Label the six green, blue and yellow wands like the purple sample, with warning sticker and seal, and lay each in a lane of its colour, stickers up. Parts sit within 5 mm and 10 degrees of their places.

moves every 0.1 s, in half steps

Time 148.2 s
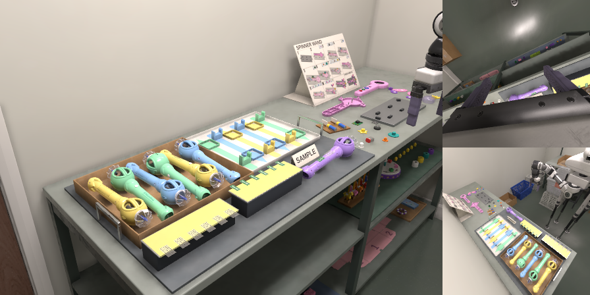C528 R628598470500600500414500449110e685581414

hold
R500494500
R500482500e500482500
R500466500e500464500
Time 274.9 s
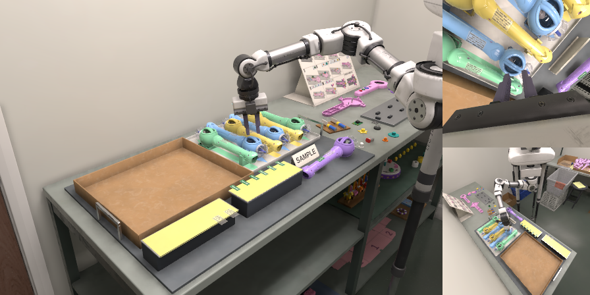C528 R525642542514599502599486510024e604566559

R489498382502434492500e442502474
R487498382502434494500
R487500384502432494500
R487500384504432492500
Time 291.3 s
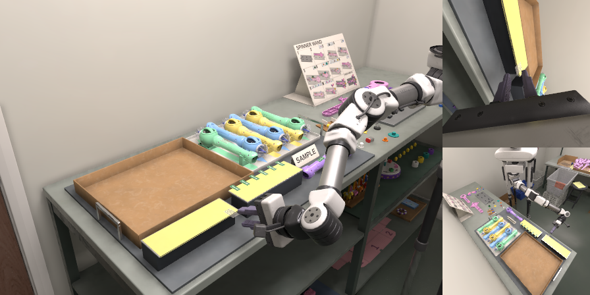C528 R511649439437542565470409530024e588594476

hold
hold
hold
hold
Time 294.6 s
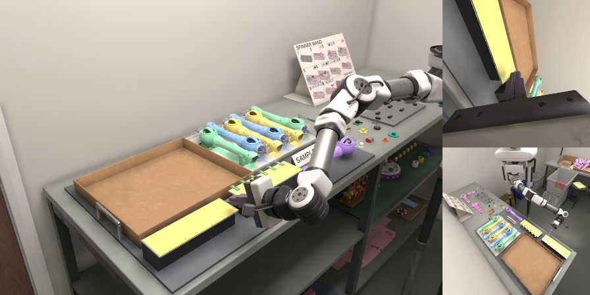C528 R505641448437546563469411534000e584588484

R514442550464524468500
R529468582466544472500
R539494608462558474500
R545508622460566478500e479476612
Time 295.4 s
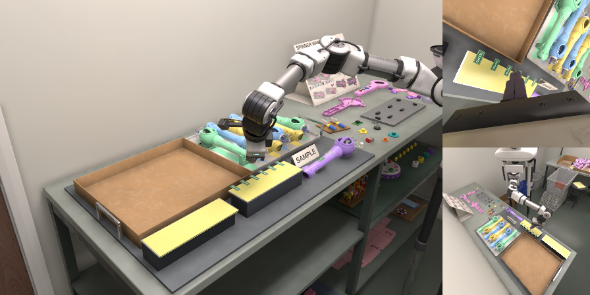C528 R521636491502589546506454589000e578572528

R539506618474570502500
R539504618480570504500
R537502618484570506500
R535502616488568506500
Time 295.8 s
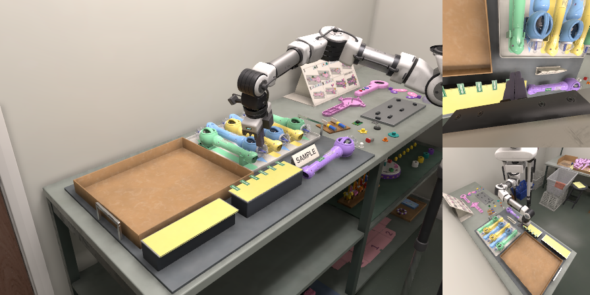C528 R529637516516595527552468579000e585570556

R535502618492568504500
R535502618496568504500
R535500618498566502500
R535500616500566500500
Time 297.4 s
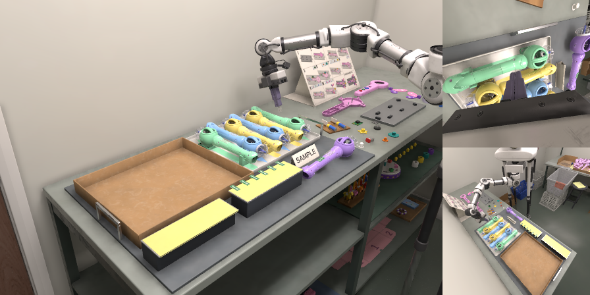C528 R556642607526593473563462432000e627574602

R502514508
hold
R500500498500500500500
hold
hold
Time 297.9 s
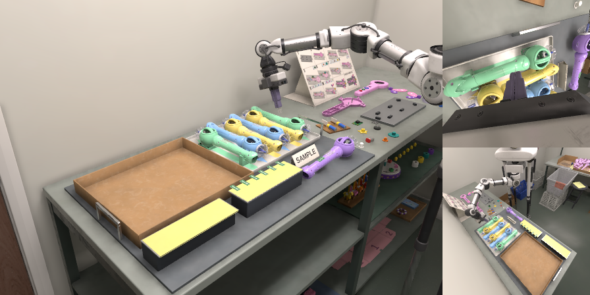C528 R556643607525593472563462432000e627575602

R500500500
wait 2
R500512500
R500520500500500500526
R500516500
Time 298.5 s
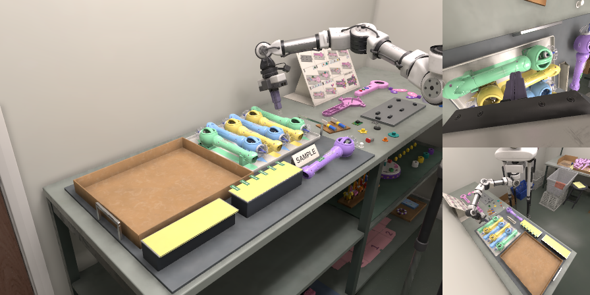C528 R556645607526593472563462432000e627576602

hold
hold
hold
hold
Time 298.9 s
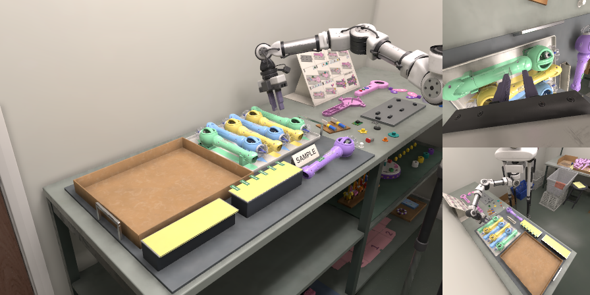C528 R556646607526593472563462432026e627576602

R500500500502500502500
R498508502510500510500
R496514504520500518500
R496518504528500526500
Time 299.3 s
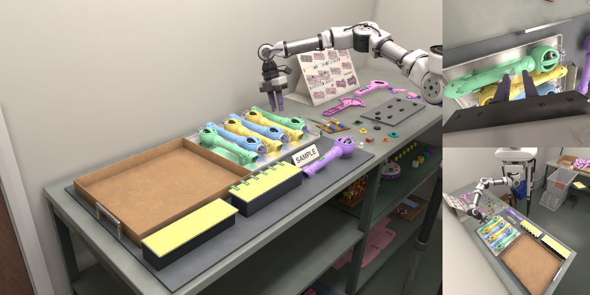C528 R555647607519596480565472429026e631574604

R498520504530500530500
R500518502526500526500
R500518500520500520500
R498518500512500512500
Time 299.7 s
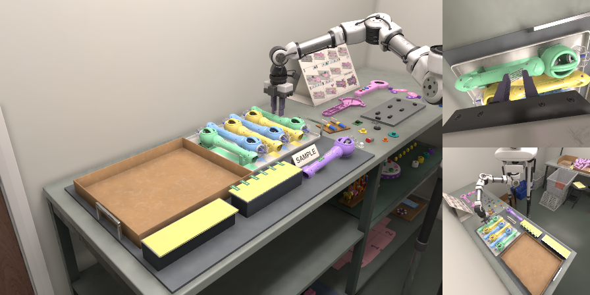C528 R555651608503600497568496426026e641567605

R498516502506500506500
hold
R500512500
R500512500500500500500
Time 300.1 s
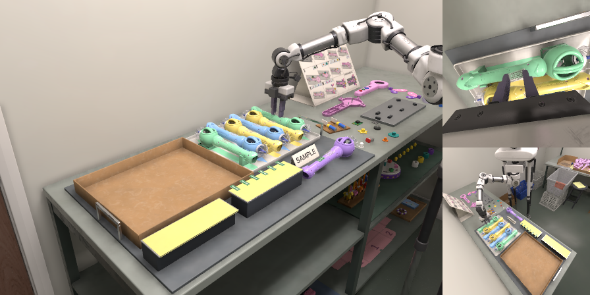C528 R555652608498600502568502426027e641567605

hold
R500512500500500500504
R500512502
R498512504
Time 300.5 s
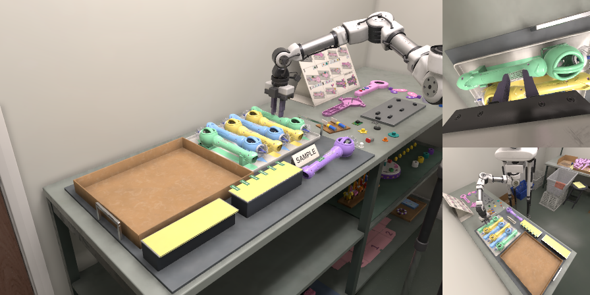C528 R555652608498600502568502426027e642567605

hold
R498510502
R498496502
R498488502502500500500
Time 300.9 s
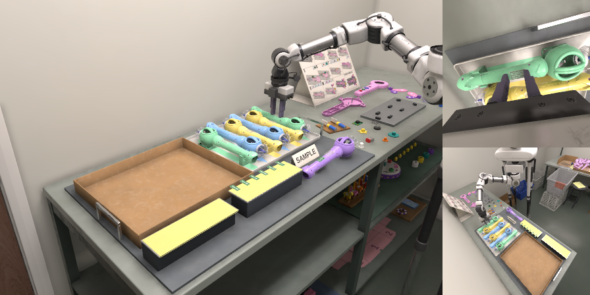C528 R554652608498600501568502426031e641567605

R494484506504500502500
R490490510504500504500
R490498512504500504500
R492504510504500504500
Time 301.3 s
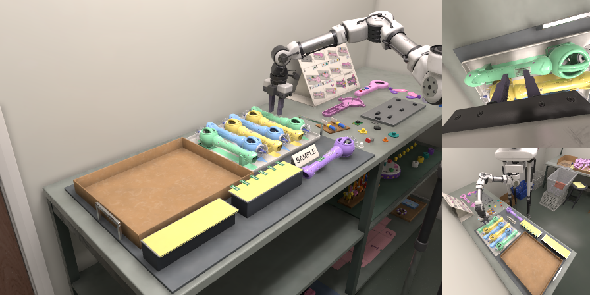C528 R553650610496600505568506427031e641566605

R494508504
R498510500
R500510500
R500510500
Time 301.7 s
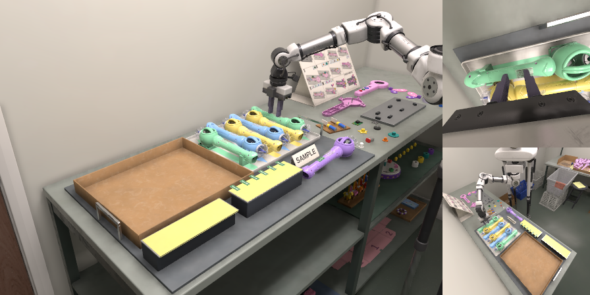C528 R552652611495600505568507427031e641566605

hold
hold
R500476500
R498450494500494500540
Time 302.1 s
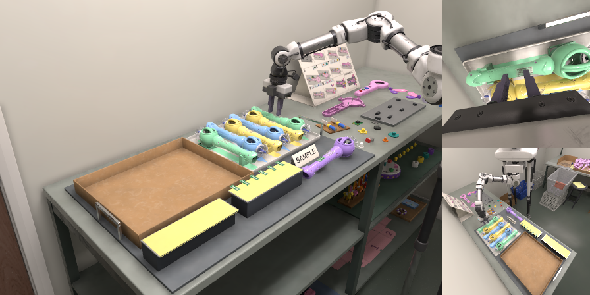C528 R552649611495600505568507427031e641566605

R494448458498468498540e504492498
R487466416498440498540e496518504
R481486388498420496540e480520500
R481494378498412496540e466514494
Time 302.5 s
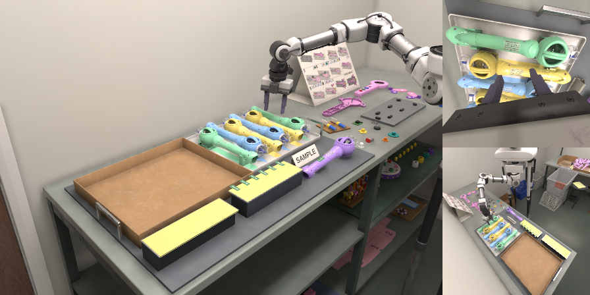C528 R549642592496600502594505465062e640566605

R481498374498408496532
R481500374498408496500
R481500374498408496500
R481500374500408498500
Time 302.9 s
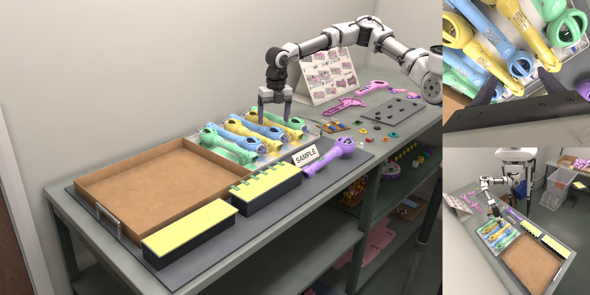C528 R545642565498600499595502532087e629569601

R481498374500408500500
R481498376500408500500
R481500376500408498500
R479500374498408498500
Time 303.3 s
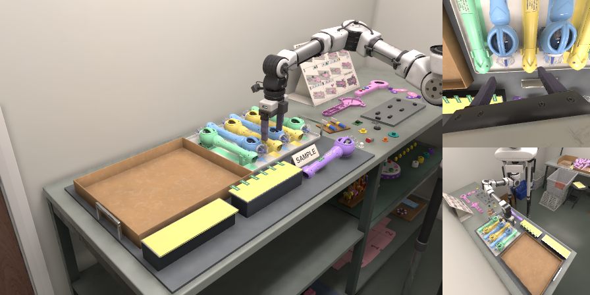C528 R541642542499600500560501580087e614571593

R479500374498408500500
R481500376500408500500
R481500376500408500500
R481500376500408500500
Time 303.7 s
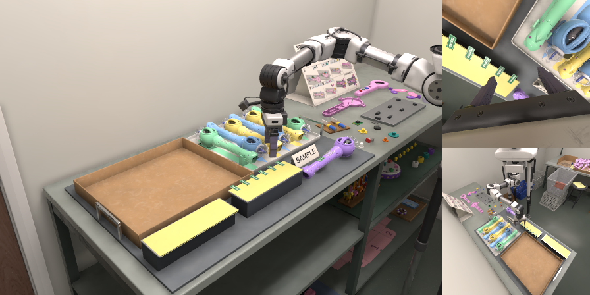C528 R536642511501600500487500599087e598575580

R481500378498410500500
R481500386500416500500
R483508410500434502500
R490514438500454502500
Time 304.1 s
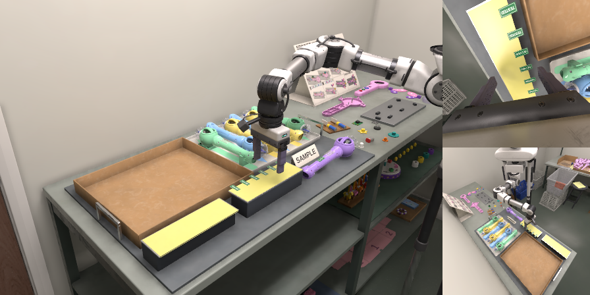C528 R532643490500600501437500578087e586578563

R496514470498476500500
R498506490
hold
R500500500
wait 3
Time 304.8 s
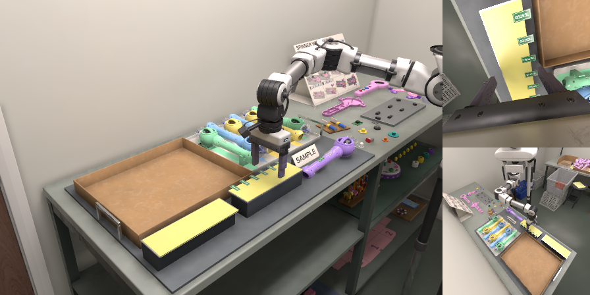C528 R532644487500600500432500573087e585580560

hold
hold
R500498500
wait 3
R500524500
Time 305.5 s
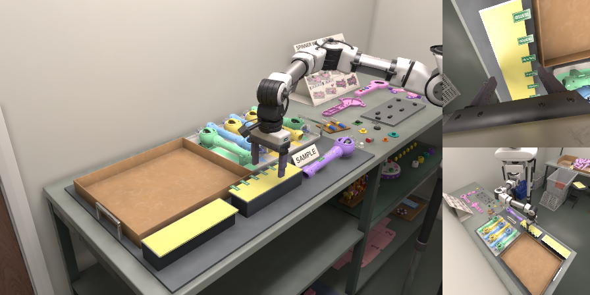C528 R532644487500600500432500573087e585579560

R500544500
R500548500
R500538500
R500520500
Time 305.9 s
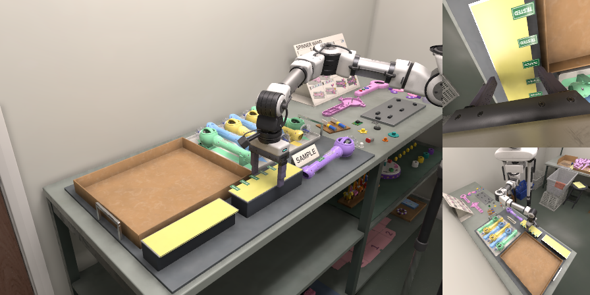C528 R532653487500600500432500573087e584584560

hold
R500500500
R500500500500500500475
hold
hold
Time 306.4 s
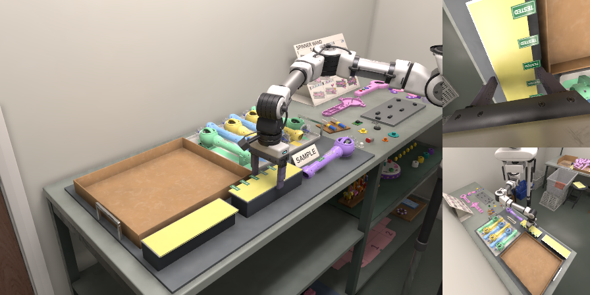C528 R532654487500600500432500573078e584584560

hold
R500500500
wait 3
R500474500
R500446500
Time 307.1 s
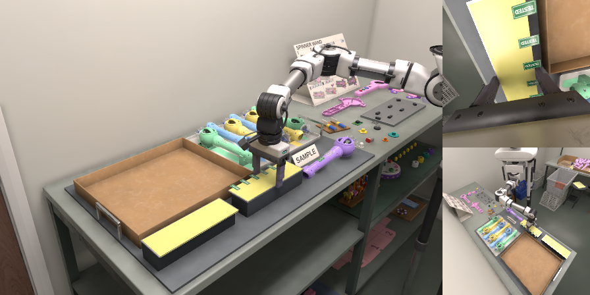C528 R532653487501600500432500573075e584584560

R498412500
R500390498500494502500
R502404496500474502500
R506434492498452500500
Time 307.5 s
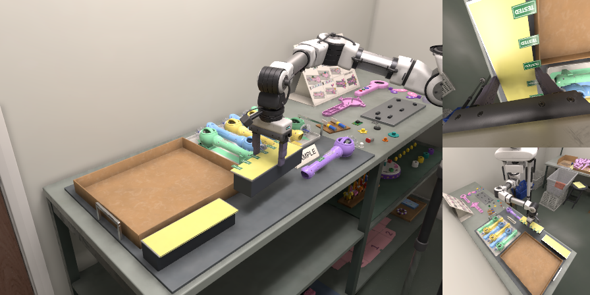C528 R532636487500600501426500567075e585575559

R506466492498436500500
R506482490498428500500
R508490490500426500500
R510490490500426498500
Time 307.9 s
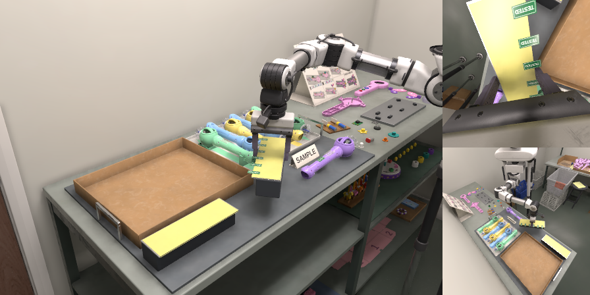C528 R533633485500600500401500514075e585576559

R508490492500428498500
R508490490498428500500
R508490490498426500500
R508488490500426498500
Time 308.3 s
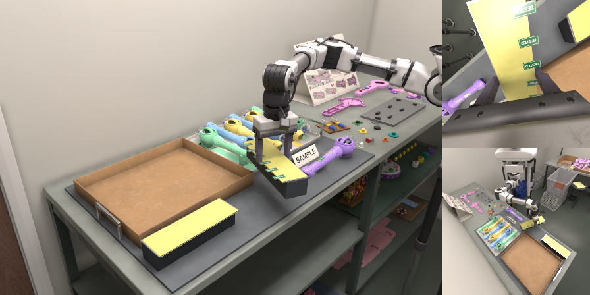C528 R534633483500600500406500465075e584578558

R508488492500426498500
R508490492500426500500
R508490492500426500500
R508490490500426500500
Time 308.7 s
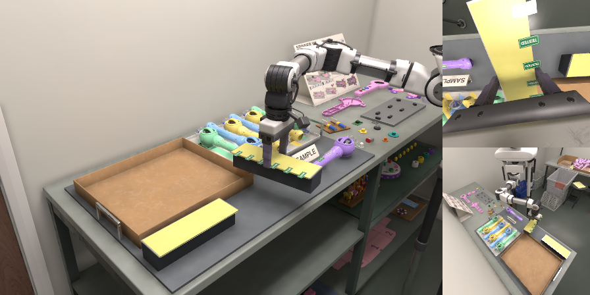C528 R536633481500600500445500416075e583580557

R510490490500426498500
R510490490500426498500
R508488492500426500500
R506488492500426500500
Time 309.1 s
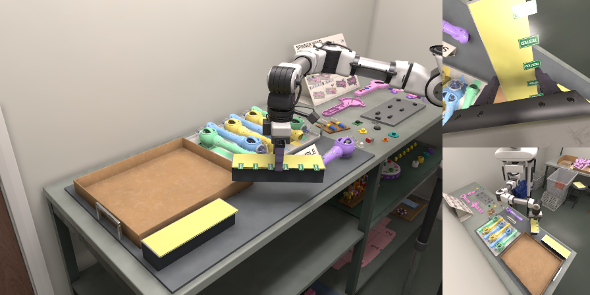C528 R537633479500600500499500400075e583582556

R508488492500426500500
R508490490500426500500
R508492490500426500500
R508500492500432500500
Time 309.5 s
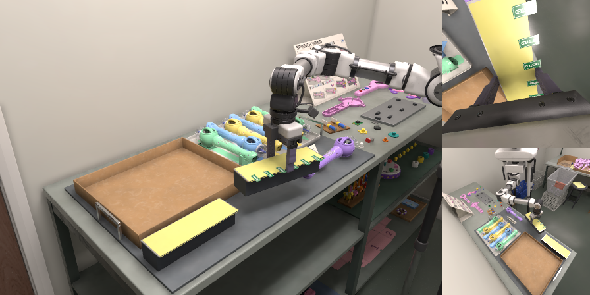C528 R538634476500600500553500415075e582583555

R506530494500452500500
R504562498500474500500
R504574498
R502564500
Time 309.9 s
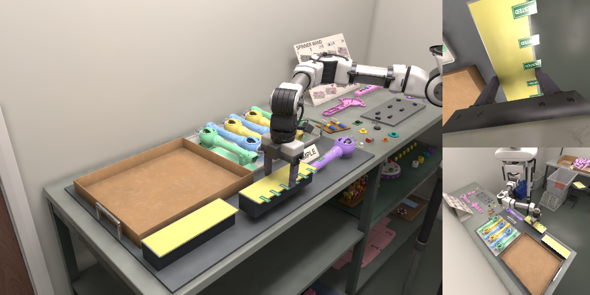C528 R539646476500600500567500426075e582590555

R502542500502500500500e498530498
R502522500e500526498
R502502500e500506500
Re500498502
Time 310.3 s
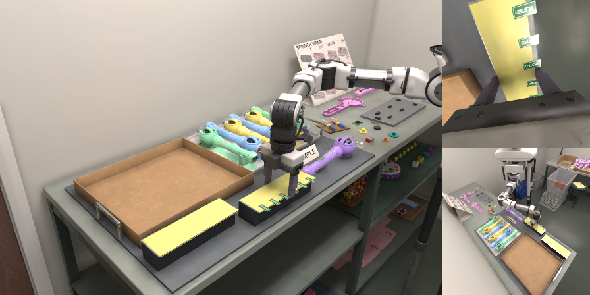C528 R539654476500600501567501426075e581595555

hold
hold
R502496500
R502498500
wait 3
R500490500500504500500
hold
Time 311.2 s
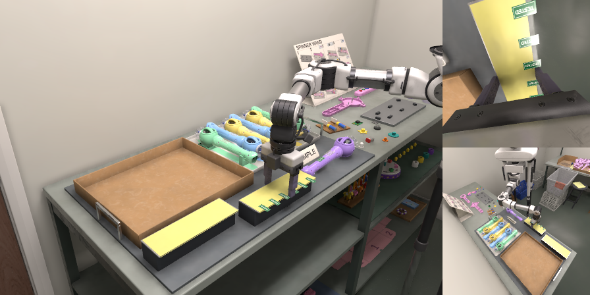C528 R539654476500600501567501426075e581595555

hold
hold
R502490500
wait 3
R502498500500498500512
hold
hold
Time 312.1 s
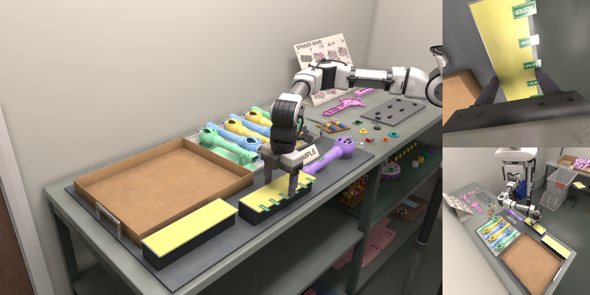C528 R539654476500600501566501425075e581595555

hold
hold
R500502502500500500500
hold
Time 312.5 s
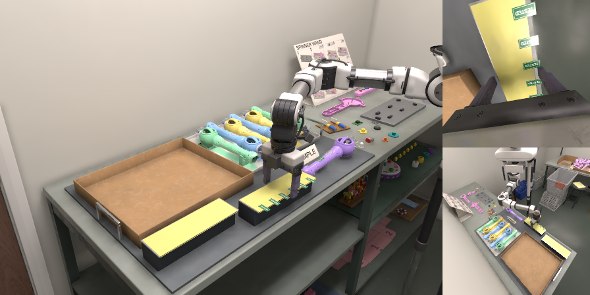C528 R539654476500600501567501426087e581595555

hold
hold
R500476500498496500500
R498452498498500498460
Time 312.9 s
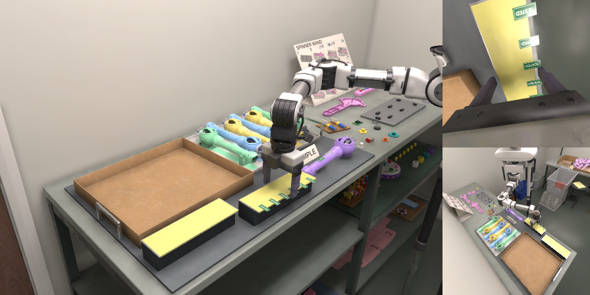C528 R539653476500600501567501426087e582594555

R500444490496524496460
R500452478494550494460
R500472468490572494500
R500490462486586496460
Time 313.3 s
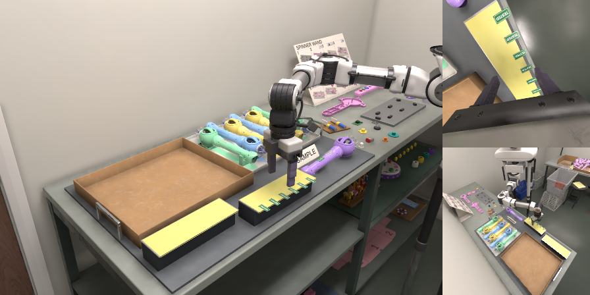C528 R539642472503600495540494409067e581591553

R498500460488592498466
R496500462490592500500
R496500462492592502500
R496500464494594502500
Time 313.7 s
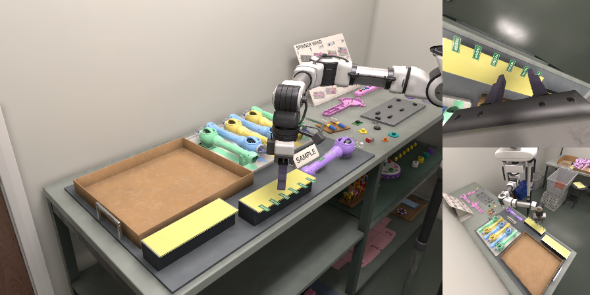C528 R538642463496599487475486404047e580591552

R496500464494594504500e494498480
R494500466492594506500
R492500466492594510500
R492498468492592516500
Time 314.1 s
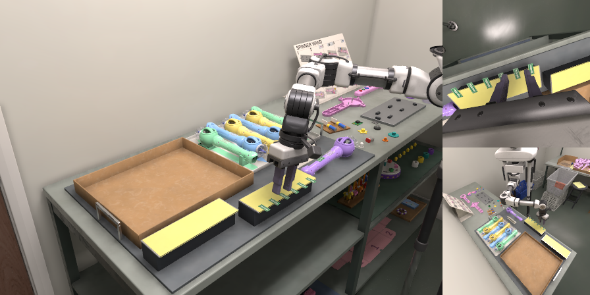C528 R537642456483598489420480443033e579589547

R492498468492590522500
R490498470492590528500
R490496474496588536500e489484432
R492496478502586540500
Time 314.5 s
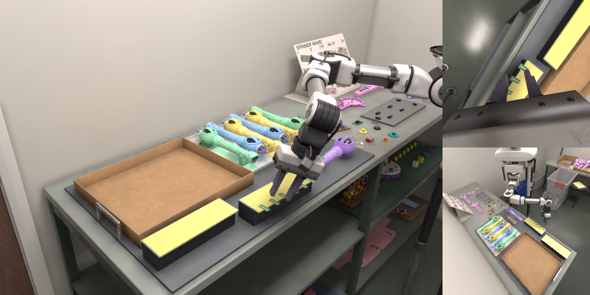C528 R535642450460592503408460503033e577585536

R492494480508582544500
R494494484516578548500e503476370
R496496486526574546500e521456348
R498500490528566540500e533460344
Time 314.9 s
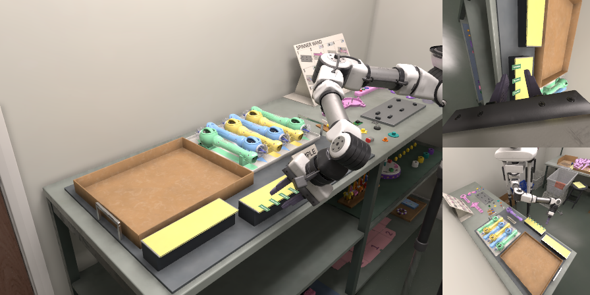C528 R533641446445573541440432542033e578579509

R494520500518542526500e525488400
R488542512506518510500
R488536514
R494516506
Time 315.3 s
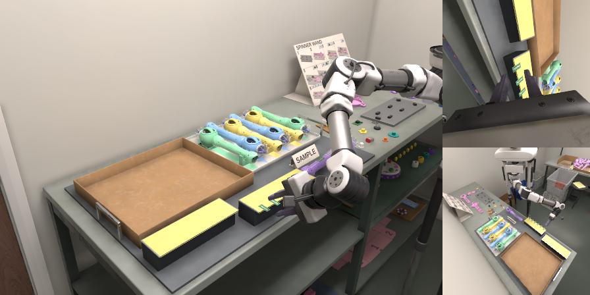C528 R532647447447563557457422546033e580580497

hold
hold
hold
hold
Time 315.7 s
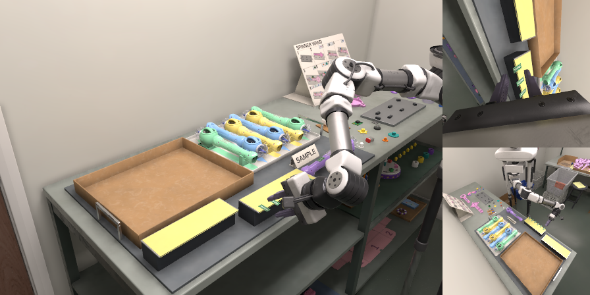C528 R531648447447563557457422546033e580580497

hold
R490510508
R480520516
R478524520
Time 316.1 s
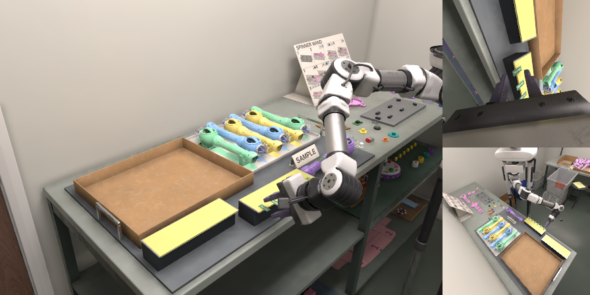C528 R529650450447563557457422546033e580581498

R482520516500502500500
hold
R496504502
hold
R500500500500500500466
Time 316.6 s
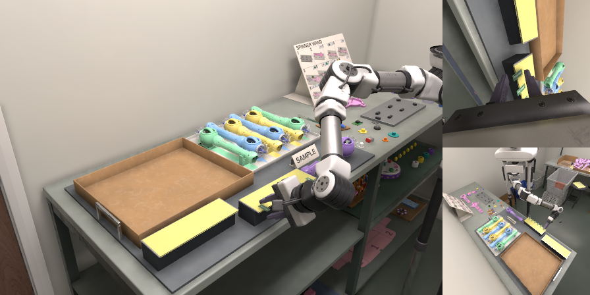C528 R527652451448563557458422547033e579583499

hold
hold
hold
hold
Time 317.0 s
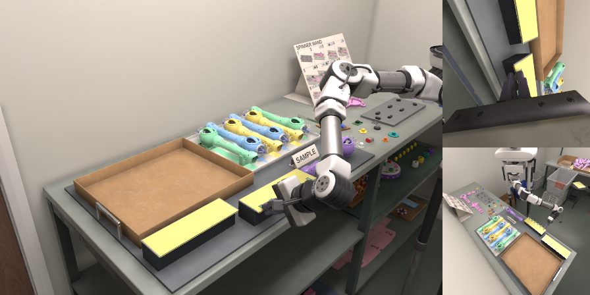C528 R527652451448563557457422547008e579583499

hold
hold
hold
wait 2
R496476504
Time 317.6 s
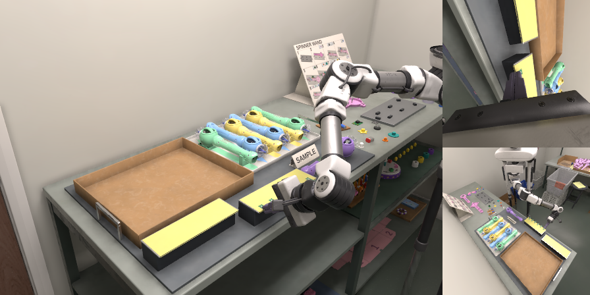C528 R527652451448563557458422547000e579583499

R492450508
R492424514
R492416524498500496500
R486442558490500490500
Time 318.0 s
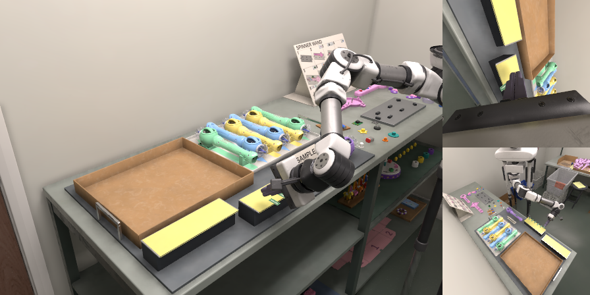C528 R525638454448564557457423547000e580574504

R479478596484500484500
R475500616482500482500
R477504618480500480500
R477504616480500480500
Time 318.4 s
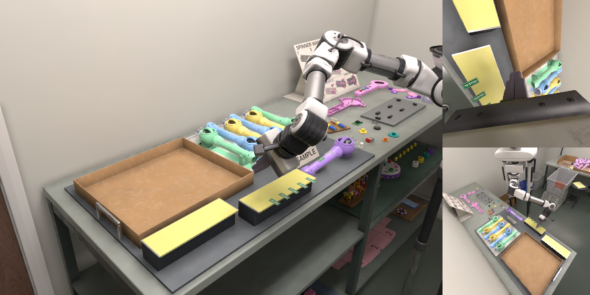C528 R521636477457577547448436556000e580568529

R477504616480500480500
R477504616480500480500
R477504614480500482500
R477504614480500482500
